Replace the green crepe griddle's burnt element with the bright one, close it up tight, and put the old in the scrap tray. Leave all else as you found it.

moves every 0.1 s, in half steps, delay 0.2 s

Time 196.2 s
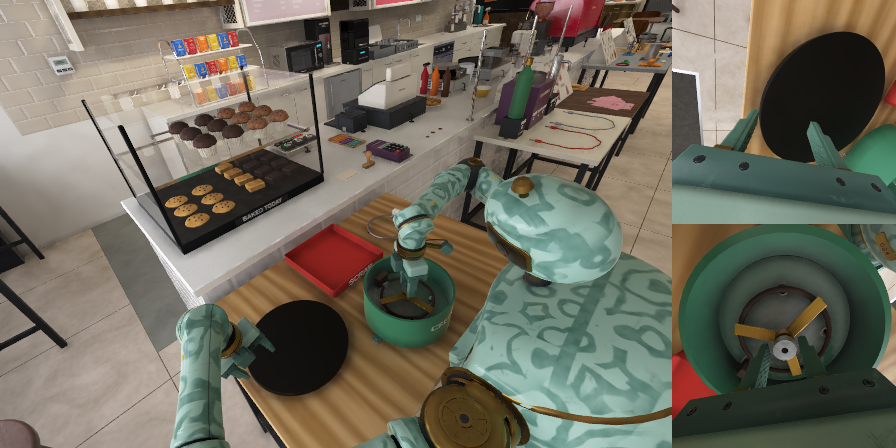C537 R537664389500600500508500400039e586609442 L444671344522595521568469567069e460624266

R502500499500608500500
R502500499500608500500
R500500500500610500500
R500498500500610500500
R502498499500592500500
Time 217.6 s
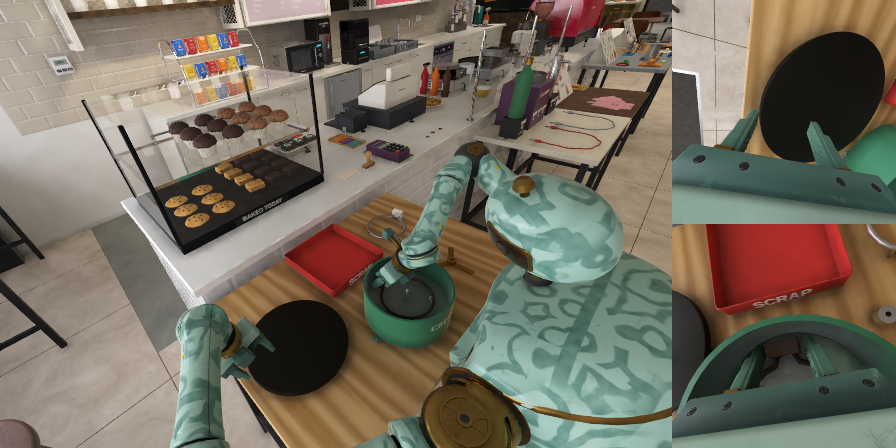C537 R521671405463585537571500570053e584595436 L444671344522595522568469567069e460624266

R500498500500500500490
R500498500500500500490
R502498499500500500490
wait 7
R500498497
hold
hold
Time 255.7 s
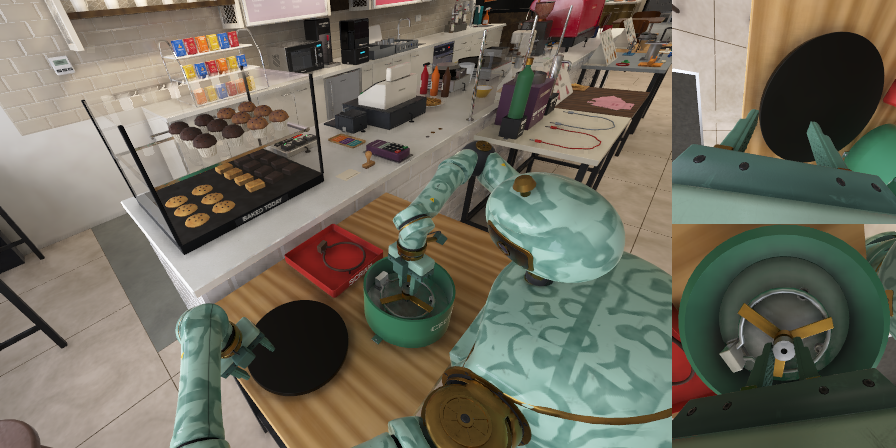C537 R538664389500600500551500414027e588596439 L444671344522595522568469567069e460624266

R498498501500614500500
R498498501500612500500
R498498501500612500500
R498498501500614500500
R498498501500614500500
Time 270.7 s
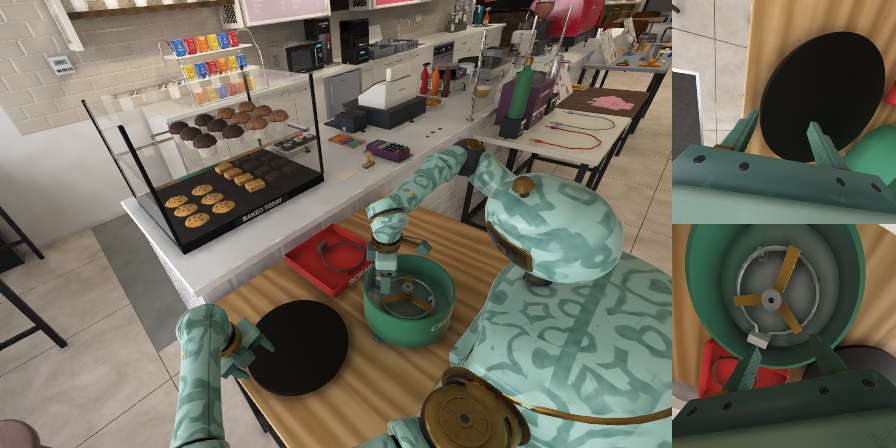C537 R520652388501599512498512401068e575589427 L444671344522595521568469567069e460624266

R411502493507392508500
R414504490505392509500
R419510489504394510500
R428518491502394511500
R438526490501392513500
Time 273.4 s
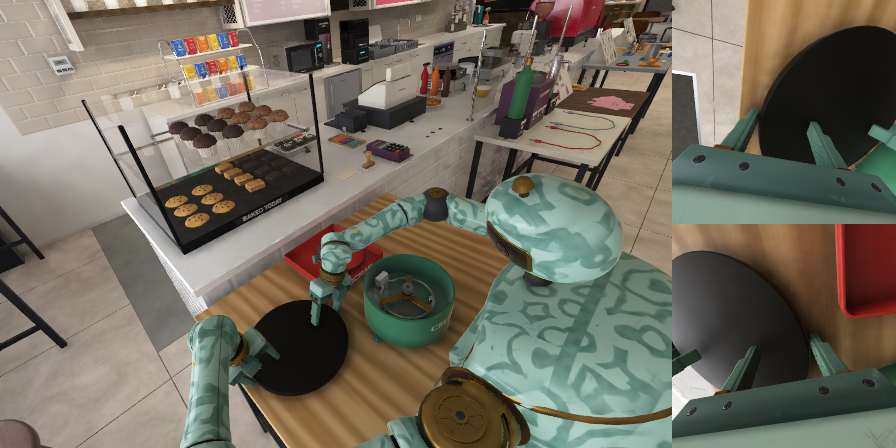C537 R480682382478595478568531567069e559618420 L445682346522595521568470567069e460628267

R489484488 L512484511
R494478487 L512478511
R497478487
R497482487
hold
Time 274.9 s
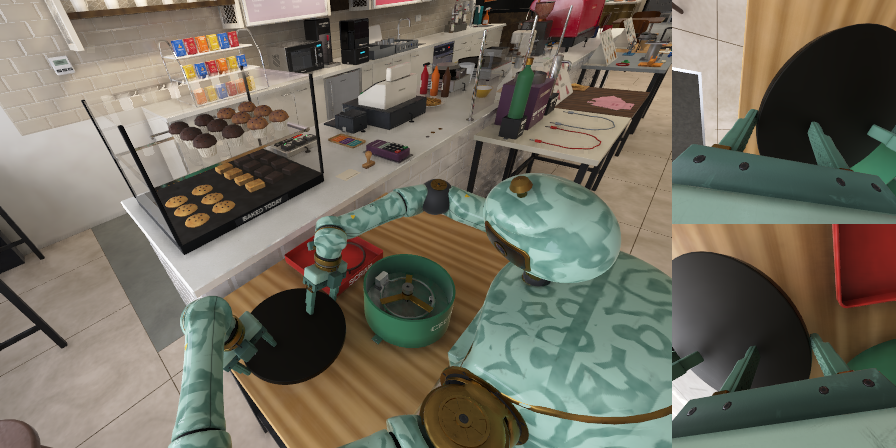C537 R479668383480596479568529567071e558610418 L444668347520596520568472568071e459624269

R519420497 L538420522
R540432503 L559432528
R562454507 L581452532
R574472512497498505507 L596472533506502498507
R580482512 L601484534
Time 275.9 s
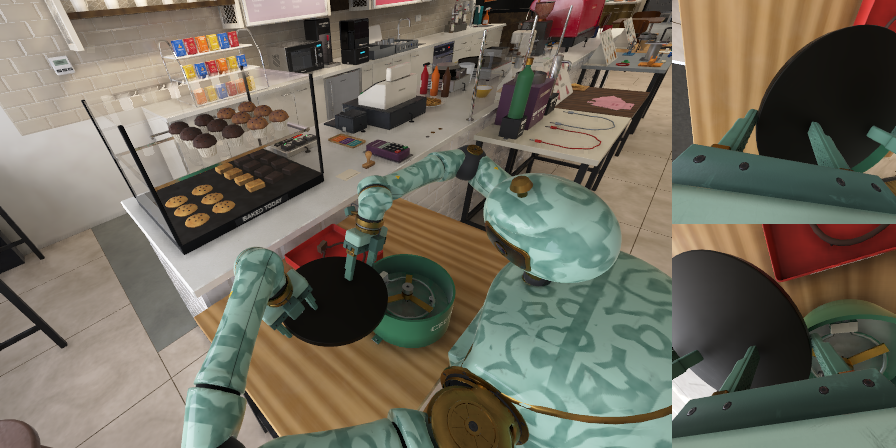C537 R508650393479596479568529567072e582596435 L473649357519596520568472568072e458614275

R578488514 L604488531
R578488514 L603488532
R578488514 L603490532
R578488514 L603488530
R577488512 L601488531
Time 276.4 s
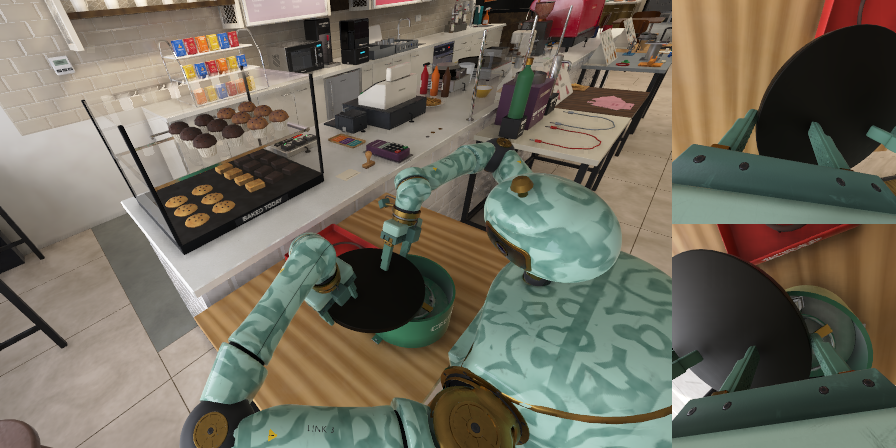C537 R531650399480596479568529567072e604597445 L496649364519596520568473568072e457611287

R574490512498500504500 L597490529
R562494510 L586494526
R546500505 L569498522505500493500
R524504497 L546504516
R505506493 L528504510
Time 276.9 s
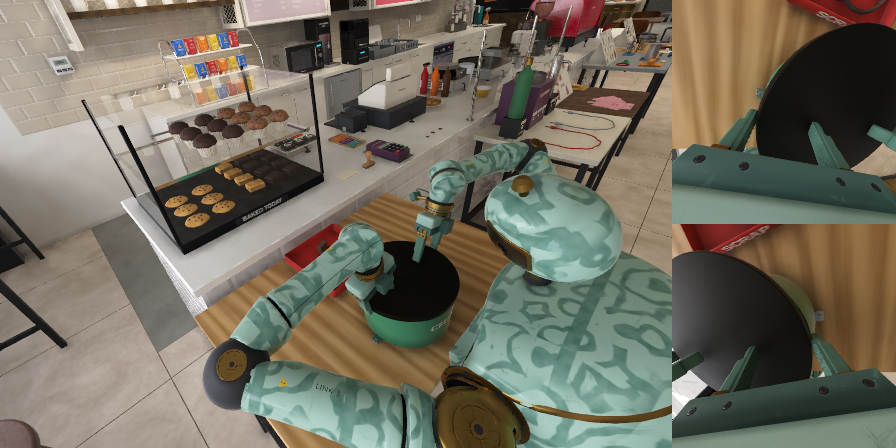C537 R552650405480596479569529567072e627601448 L518650370519596519568473568073e460605304

L517500507
hold
R492490488
L512488508
hold
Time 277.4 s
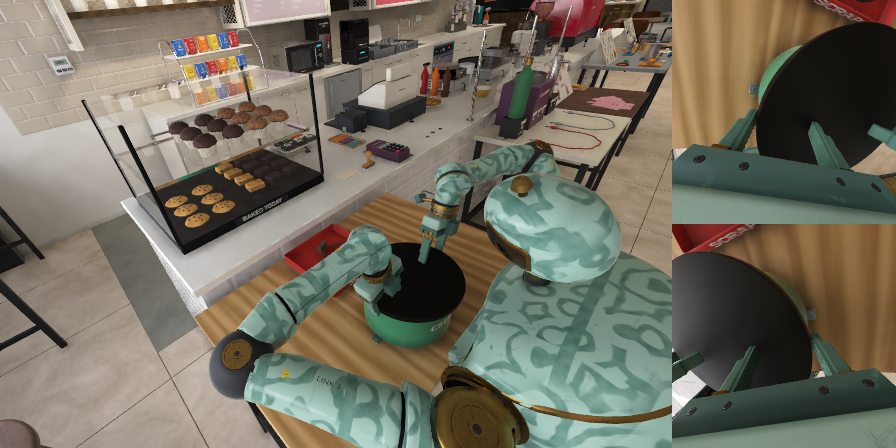C537 R555653406480596479569529567072e632603448 L521652371520596519568472568072e461606307

hold
R488492489 L509490508
R485494489 L507492508
R485498489 L507498508
R488504489 L509504508
R491506489 L512506508
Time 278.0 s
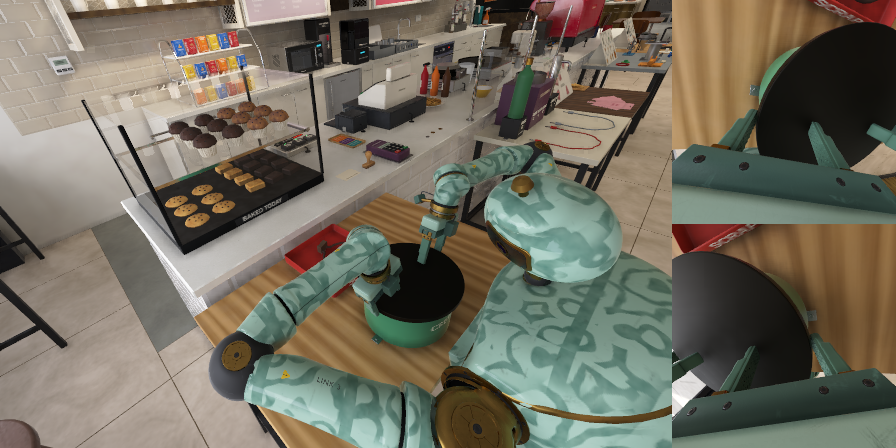C537 R555653406480596480569528567072e631603448 L520653371520596519568472568073e461606307

R492506488 L512504508
R492504488 L512504508
R491502489 L514502507
R491498489 L514498507
hold
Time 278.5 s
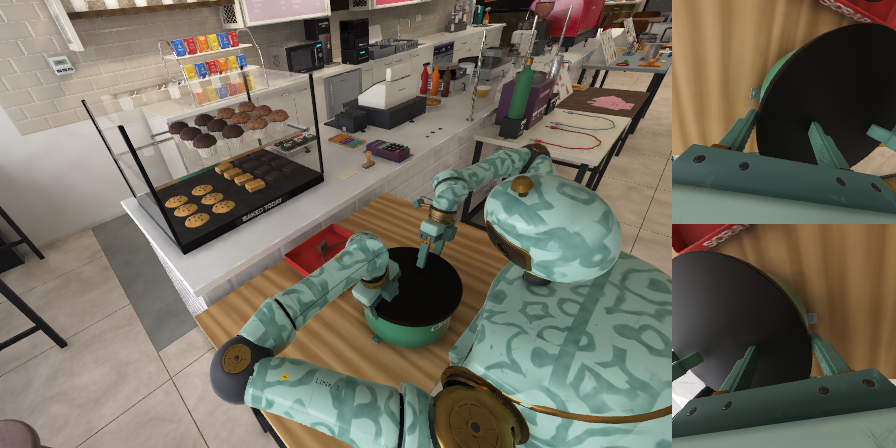C537 R554657406480596480569528567072e631605448 L519657371520596519568472568072e460609307

hold
R498496494 L506494500
R503492500 L499490496
R505480503 L496478493
R510464505e517484495 L494464490
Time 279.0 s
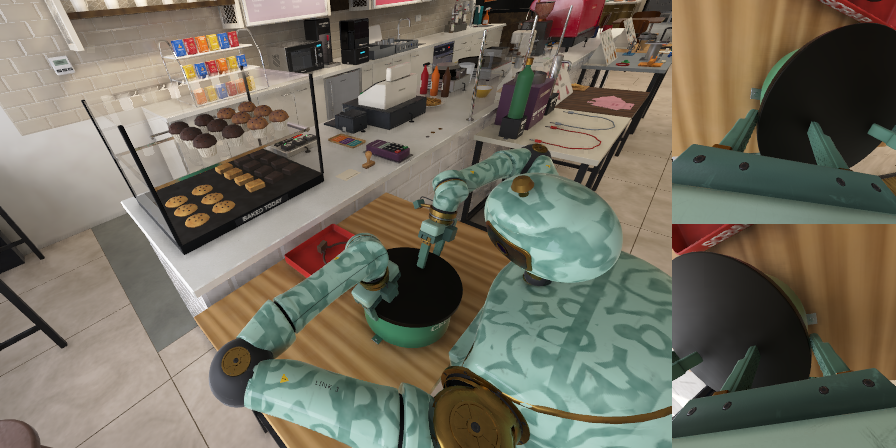C537 R555657407479596479568530567069e631605449 L519657370521596521568471567070e460609306

R512442505500500500510e518472490 L494444487e502484490
R515426505 L492426485e506454479
R522420507500498500490 L490420479
R529420509 L489420472
R525438507 L492438475
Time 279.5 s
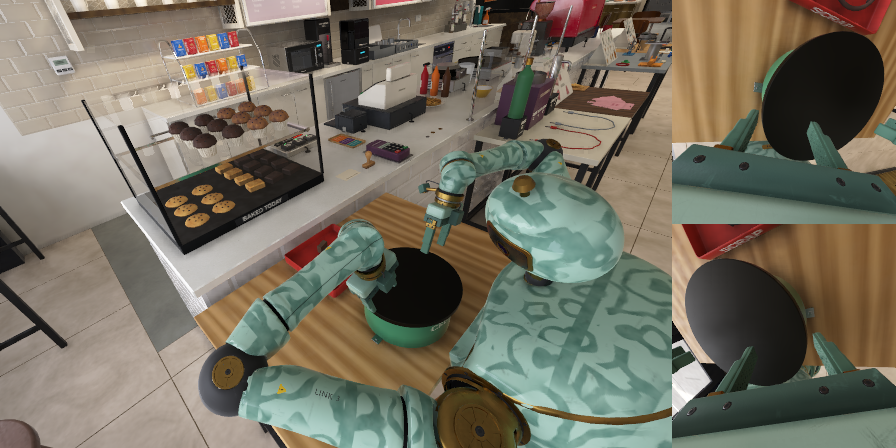C537 R557644408478595478568531567079e636601447 L517643367522595522567469567069e460604301

R515460505 L494462484
R508482503 L496482493
hold
hold
L502498499
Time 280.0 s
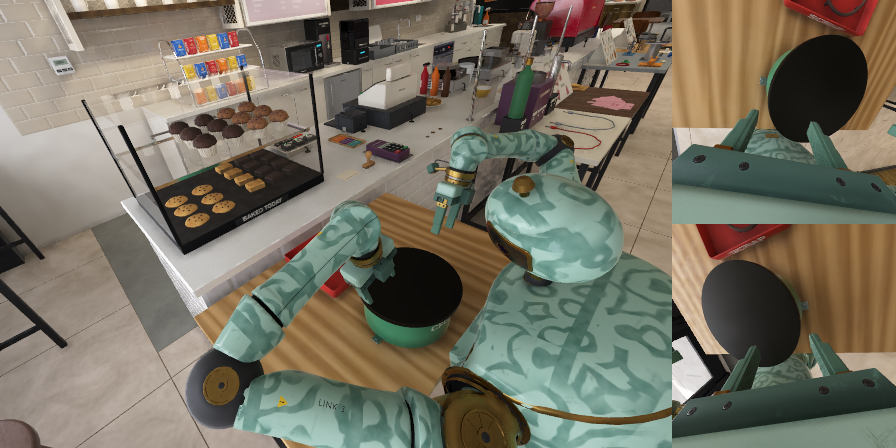C537 R562632410478595478567531567069e641597444 L516632363522595522567469567069e462595295

hold
hold
hold
hold
hold
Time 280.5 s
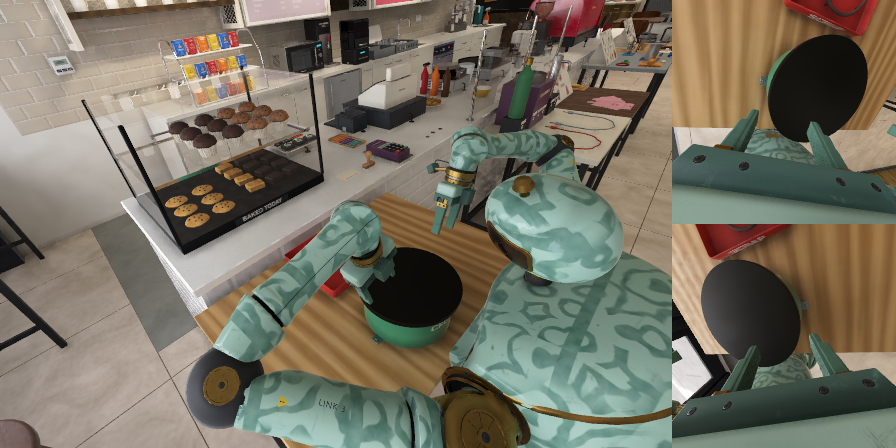C537 R562632410478595478567531567069e640597444 L516631363522595522567469567069e462595295

hold
hold
hold
hold
hold
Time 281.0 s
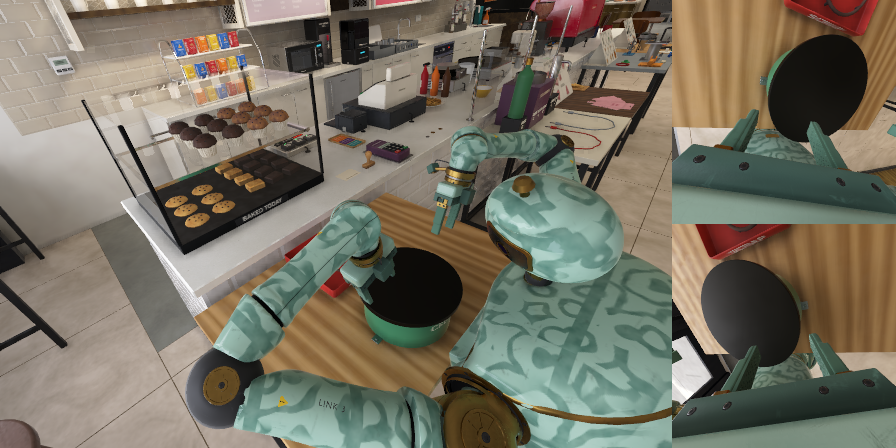C537 R562632410478595478567531567069e640597444 L516631363522595522567469567069e462595295

done
